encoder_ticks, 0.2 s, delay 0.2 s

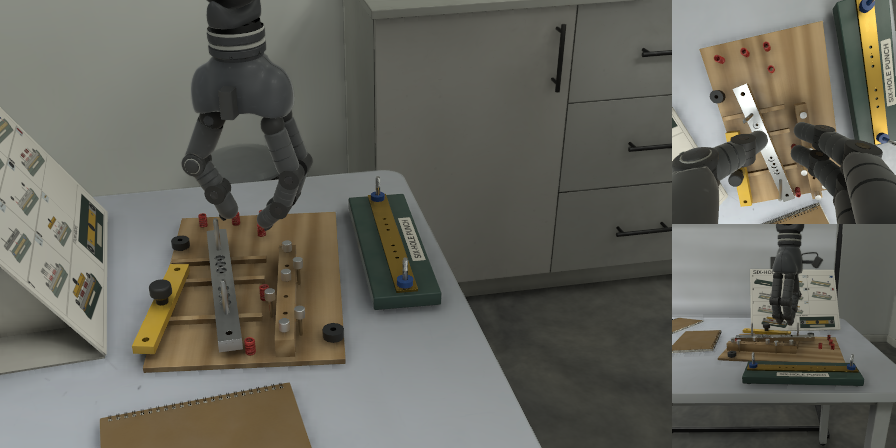R joints 115 3 -125 82 -60 30 -13, 841 90 101, -1 0 -100, -100 -3 1, 29, tips 0 -31 177, 15 21 178, -15 19 178. Torso joints 453. Camera 504 907 553, 25 -84 -48, -96 -26 -3
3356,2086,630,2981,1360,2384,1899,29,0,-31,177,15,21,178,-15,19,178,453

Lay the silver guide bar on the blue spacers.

3355,2028,595,2923,1395,2417,1716,16,0,-20,177,15,17,178,-15,17,178,453
